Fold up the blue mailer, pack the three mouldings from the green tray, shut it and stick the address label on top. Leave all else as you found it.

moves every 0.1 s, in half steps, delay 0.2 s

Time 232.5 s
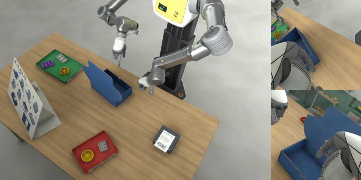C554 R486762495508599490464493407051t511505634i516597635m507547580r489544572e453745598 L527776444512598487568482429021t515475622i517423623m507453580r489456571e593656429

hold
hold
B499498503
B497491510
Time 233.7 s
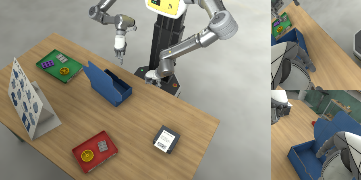C554 R488762502510599492486493401051t511505634i516597635m507547580r489544572e433746594 L540776461515598490583482447021t515475622i517423623m507453580r489456571e608656462

B481437568
B481438567
B482442563
B484447558
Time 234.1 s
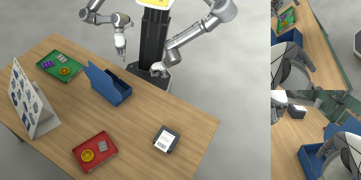C554 R489762508511599494507493400051t511505634i516597635m507547580r489544572e415746587 L548776480517598494592482465021t515475622i517423623m507453580r489456571e614656494

B486454550
B487462542
B490471532
B493480521
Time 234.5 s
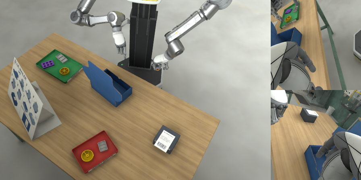C554 R488762513512599496522493403051t511505634i516597635m507547580r489544572e404745579 L551776494518598496596482480021t515475622i517423623m507453580r489456571e615656518

B497491510
hold
hold
hold
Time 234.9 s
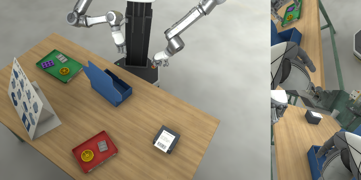C554 R488762514512599496526493404051t511505634i516597635m507547580r489544572e401746577 L551776497518598497597482484021t515475622i517423623m507453580r489456571e614656524

hold
hold
hold
hold
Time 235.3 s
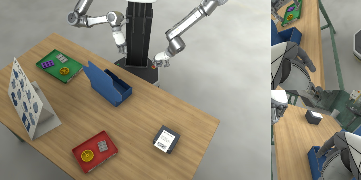C554 R489762514512599496526493404051t511505634i516597635m507547580r489544572e401746577 L552776497518598497597482484021t515475622i517423623m507453580r489456571e614656524

hold
hold
Rt500499500i500501500m500500502
Rt499495501i503506501m499502517
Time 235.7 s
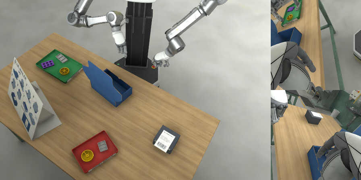C554 R489762514512599496526493404051t511505634i516597635m507547580r489544572e401746577 L552776497518598497597482484021t515475622i517423623m507453580r489456571e614656524

Rt498490500i506511500m498516539
Rt498487499i506512499m499549550
Rt498490498i506508499m501561537
Rt499494499i504505499m502545516
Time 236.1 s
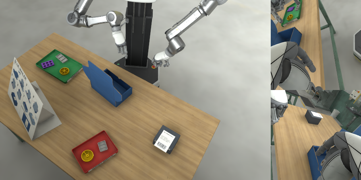C554 R489762514512599496526493404073t510496634i522607636m505562619r489544572e401746577 L552776497518598497597482484021t515475622i517423623m507453580r489456571e614656524

Rm502524502
Rm501509500
hold
Rt500503501i500498501m500499500
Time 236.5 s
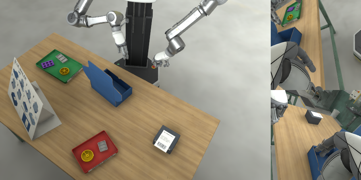C554 R489762514512599496526493404104t509490633i525612635m507611635r489544572e401746577 L552776497518598497597482484021t515475622i517423623m507453580r489456571e614656524

R468498494t501506501i500493501m500494500
R425496484501498502500t501509501i500490501m500490500
R398496482500496503500t502510500i500488500m500489500
R392496484498496501500t500503500i500499500m500499500
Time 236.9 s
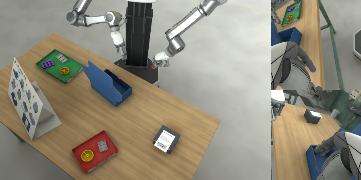C554 R481762512512599497527494404094t510496634i525605636m507606635r489544572e395742580 L552776497517598497597482484021t515475622i517423623m507453580r489456571e614656524

R392500490501496502500t500505500i500499500m500497500r500500499
R392502494500496503500t500500499i500499500m500498500r501500500
R395504497500496503500t501503500m500495500e434430555
R396508502500496503500t500503500i500497500e441426555
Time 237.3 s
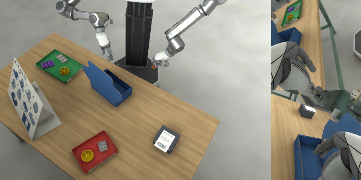C554 R457762509510599497530494405083t511502634i525601636m507601635r489544571e378729592 L552776497518598497597482484021t515475622i517423623m507453580r489456571e614656524

R394510506500496503500i500501500
R393512508500496503500t500508500i500498500m500497500r499500498
R396514512501496502500t500501500i500500499m500499500r499500500
R397514513501496502500t500501500m500498500
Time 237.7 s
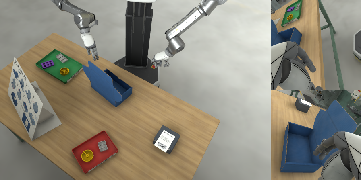C554 R434764510509600497534494406077t511505634i525599636m507598635r490544571e366712605 L552776497518598497597482484021t515475622i517423623m507453580r489456571e614656524

R398516515500496503500t500497500i500499500m500501500
R399518516501496504500
R399520519501496504500
R399522519501496504500
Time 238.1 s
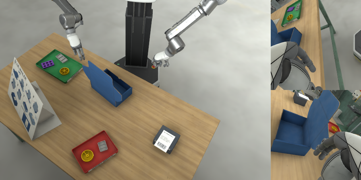C554 R411769513507600498537496407076t511506634i525597635m507597635r489544571e360696614 L552776497518598497597482484021t515475622i517423623m507453580r489456571e614656524

R400524521500496503500
R401526522500496503500
R401528522501494504500
R401530522501494504500
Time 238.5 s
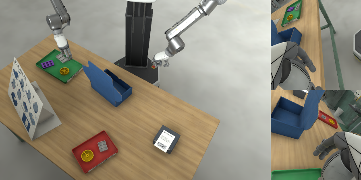C554 R388774517506600498540496408076t511505634i525597636m507597635r489544571e358683616 L552776497518598497597482484021t515475622i517423623m507453580r489456571e614656524

R404532523502494503500
R405534524502494503500
R408540525501494504500
R411546522501494504500
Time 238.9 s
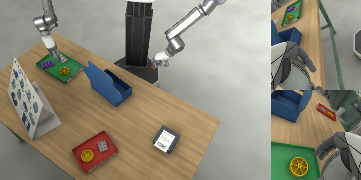C554 R366782521504600499544498410076t511505634i525597636m507597635r489544571e358683616 L552776497518598497597482484021t515475622i517423623m507453580r489456571e614656524

R418556517502494506500
R426566511502492506500
R454550505
R484520502
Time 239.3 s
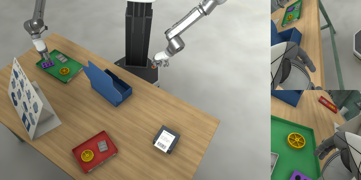C554 R347795525501600500549499413076t511505634i525597636m507597635r489544571e361699614 L552776497518598497597482484021t515475622i517423623m507453580r489456571e614656524

hold
hold
hold
hold
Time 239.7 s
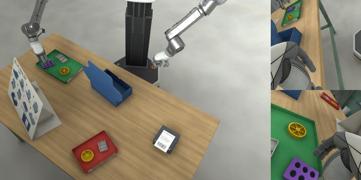C554 R344797525501600500549500413076t511505634i525597636m507597635r489544571e362702613 L552776497518598497597482484021t515475622i517423623m507453580r489456571e614656524

R504528499
R508554501500502503500
R508554501
R504534502
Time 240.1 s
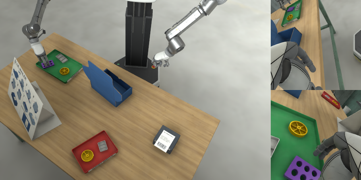C554 R345804525500600500549500413076t511505634i525597636m507597635r489544571e363707612 L552776497518598497597482484021t515475622i517423623m507453580r489456571e614656524

R502516503
hold
hold
Rt500501500m500498501
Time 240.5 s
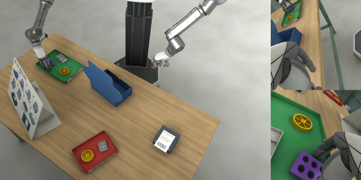C554 R345809525499600500549500413076t511505634i525597636m507597635r489544571e365711611 L552776497518598497597482484021t515475622i517423623m507453580r489456571e614656524

Rt501504500i500496500m500495501
Rm500495500
Rt501504500m500495500
Rt501504500i500496500m500495500
Rt501504500m500495500
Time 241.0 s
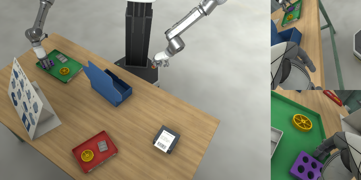C554 R345809525499600499549500413070t512508634i525594636m507594635r489544571e365711611 L552776497518598497597482484021t515475622i517423623m507453580r489456571e614656524

Rt501504500i500496500m500495500
Rt501504500i500496500m500495500
Rt501504500m500495500
Rt501504500i500495500m500495500
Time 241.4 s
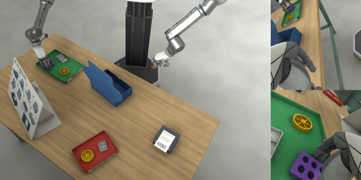C554 R345809525499600499549500413062t512512634i525592636m507589635r489544571e365711611 L552776497518598497597482484021t515475622i517423623m507453580r489456571e614656524

Rt501504500m500495500
Rt501504500i500495500m500495500
Rt500499500i500495500m500501500
Ri500495500m500501500
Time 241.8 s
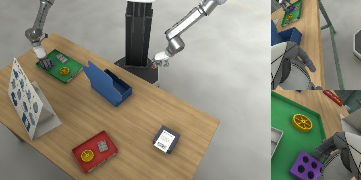C554 R345809525499600499549500413055t513515634i525588636m507585635r489544571e365711611 L552776497518598497597482484021t515475622i517423623m507453580r489456571e614656524

Ri500495500
hold
Ri500495500
Ri500495500
Ri500495500
Ri500494500
hold
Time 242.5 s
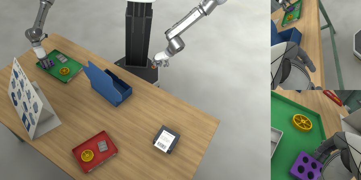C554 R345808525500600499548500413055t513514634i526585636m507586635r489544571e365711611 L552776497518598497597482484021t515475622i517423623m507453580r489456571e614656524

Rt500504500i500498500m500498500
Rt501510499i499496499m500496499r500500498
Rt501515499i499494499m500493499r500500497
Rt501515498i499492498r500500497
Rt501515499i499490499m500492499r500500497
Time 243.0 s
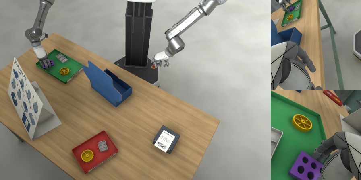C554 R345809525500600499548500413052t513516634i526584635m507584635r489544570e365711611 L552776497518598497597482484021t515475622i517423623m507453580r489456571e614656524

Rt501514498r500500497
Rt501514498r500500497
Rt501515498r500501497
R502496503t501515498r500501497
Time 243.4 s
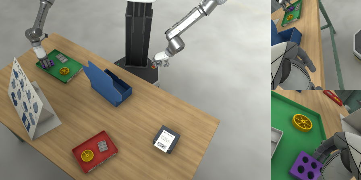C554 R345809525499600500549500413051t513516634i526583636m507584635r489544566e365711611 L552776497518598497597482484021t515475622i517423623m507453580r489456571e614656524

R502472503t500515498r500501497
R506444498t500515498r500501497e484456505
R521432481t500515498r500501497e484450495
R538434464500498500500t500515498r500501498
